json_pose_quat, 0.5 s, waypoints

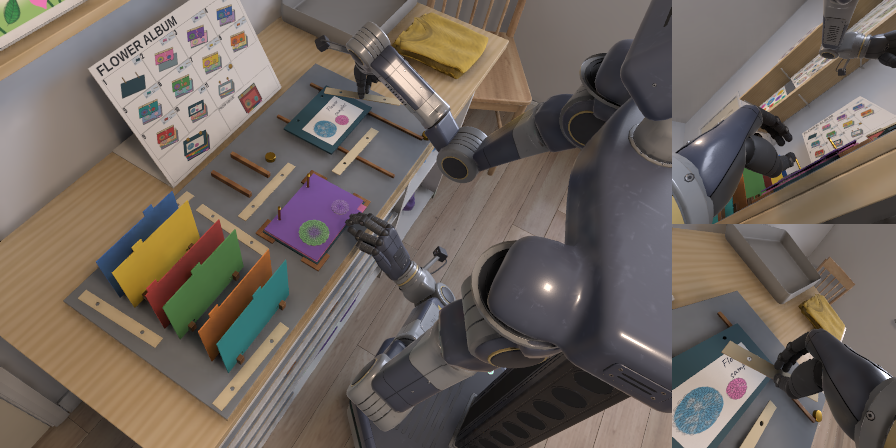R 561 -338 101, -3 2 -100, 29 -96 -3, 6, tips 15 35 124, 23 54 124, 7 58 125, -10 43 57, -22 42 52. L 386 -7 65, 99 -1 -14, -14 1 -99, 17, tips 15 -30 124, 23 -62 125, 6 -62 125, -10 -40 64, -21 -39 59. Base. Camera 162 547 941, 24 -51 -83, -85 -53 7
{"right": {"position": [0.561, -0.338, 0.101], "rotation": [0.013, -0.989, -0.146, 0.013], "gripper": 0.006, "thumb": [0.015, 0.035, 0.124], "index": [0.023, 0.054, 0.124], "middle": [0.007, 0.058, 0.125], "ring": [-0.010, 0.043, 0.057], "little": [-0.022, 0.042, 0.052]}, "left": {"position": [0.386, -0.007, 0.065], "rotation": [0.463, -0.530, 0.540, -0.462], "gripper": 0.017, "thumb": [0.015, -0.030, 0.124], "index": [0.023, -0.062, 0.125], "middle": [0.006, -0.062, 0.125], "ring": [-0.010, -0.040, 0.064], "little": [-0.021, -0.039, 0.059]}, "base": [0.000, 0.000, 0.000]}

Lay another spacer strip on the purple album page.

{"right": {"position": [0.554, -0.190, 0.117], "rotation": [0.038, -0.908, -0.415, 0.036], "gripper": 0.000, "thumb": [0.016, 0.040, 0.122], "middle": [0.006, 0.055, 0.124]}, "left": {"position": [0.369, 0.052, 0.159], "rotation": [0.310, -0.632, 0.638, -0.313], "gripper": 0.016, "thumb": [0.015, -0.031, 0.124], "ring": [-0.010, -0.040, 0.065], "little": [-0.021, -0.039, 0.060]}}
